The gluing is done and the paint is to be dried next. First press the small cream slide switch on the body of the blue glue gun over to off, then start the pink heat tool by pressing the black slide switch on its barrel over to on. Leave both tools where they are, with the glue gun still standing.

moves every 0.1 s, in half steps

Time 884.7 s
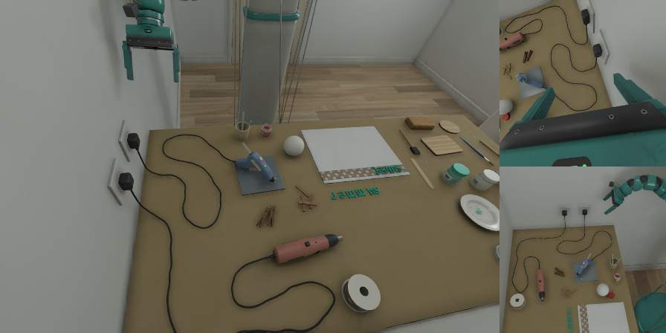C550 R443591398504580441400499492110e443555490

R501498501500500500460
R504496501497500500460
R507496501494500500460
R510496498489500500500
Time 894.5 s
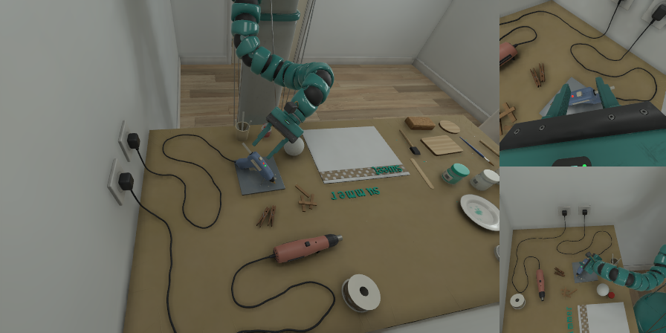C550 R521629372438561450423465553048e561612456

R493524507499498501500
R493522507
R496516507
R497512506
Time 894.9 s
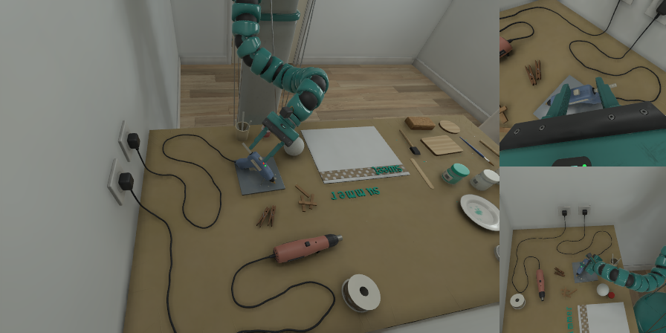C550 R519633373438560449422465552048e561616458

R499504504
hold
R500498503500500500497
R501498501
hold
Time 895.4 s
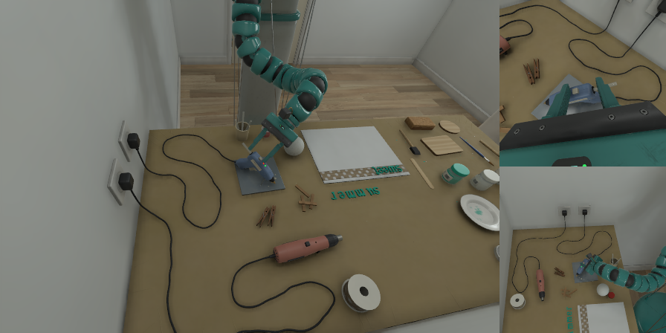C550 R518634374438560449422465552048e560616458

hold
hold
R500498503500500500497
hold
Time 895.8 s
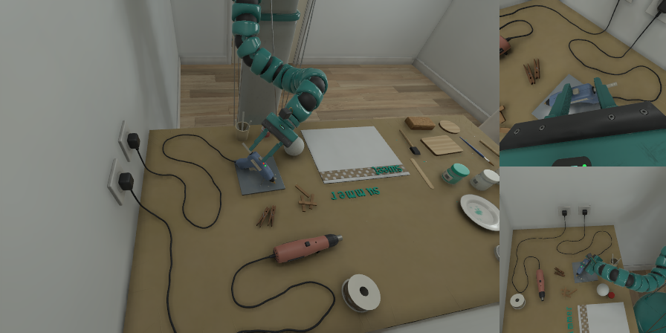C550 R518634374438560449422465552042e560616458

R500498503500500500497
hold
R501498501500500500497
hold
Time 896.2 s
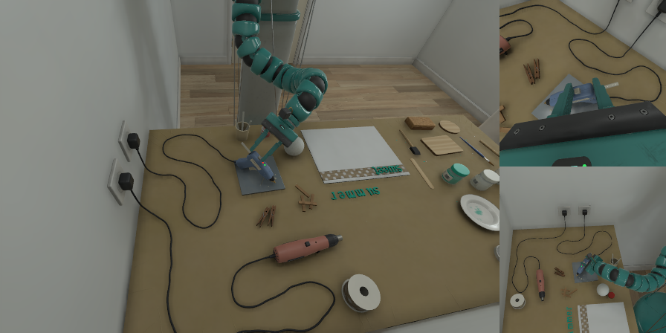C550 R518634374439560449422465552037e560616458

R501498501500500500497
hold
R503498503500500500497
hold
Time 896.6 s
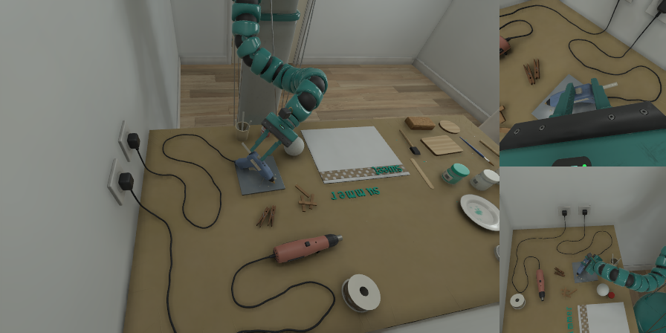C550 R518634374439560449422465552032e560616458

R501500501497500500497
hold
R501500501500500500497
hold
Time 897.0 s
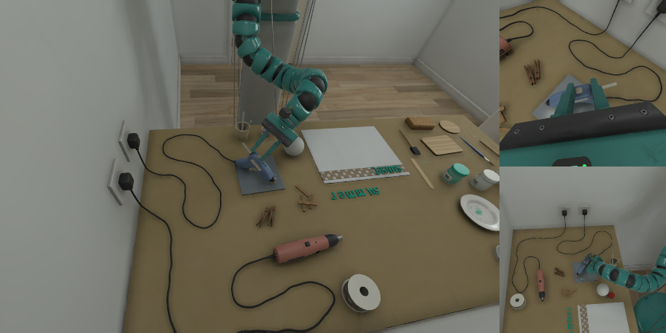C550 R518634374438560449422465552030e560616458

hold
hold
hold
R501500501500500500513
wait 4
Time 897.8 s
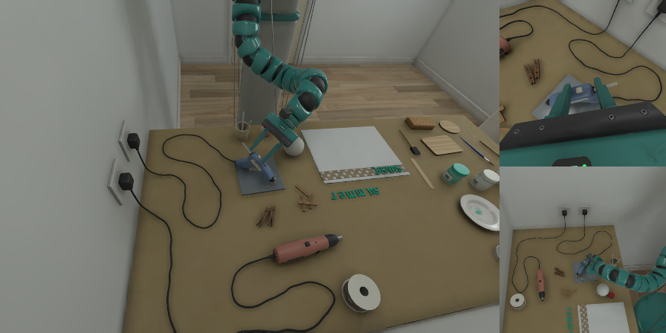C550 R519634374438560449422465552042e560616458

R500498503
R504492501
R508484497
R515474487
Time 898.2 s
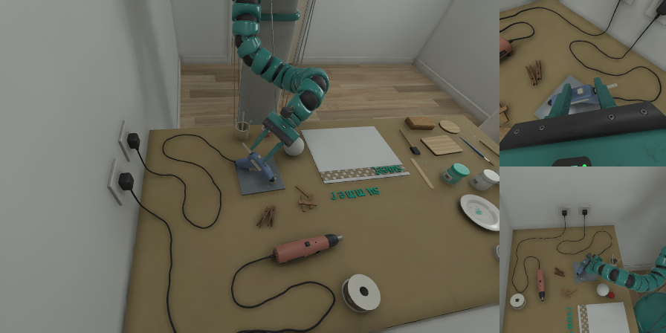C550 R519633373438560449422465552042e561615457

R522464477500498500500
R531462455500490500460
R539466427497478500460
R542478411494468500460
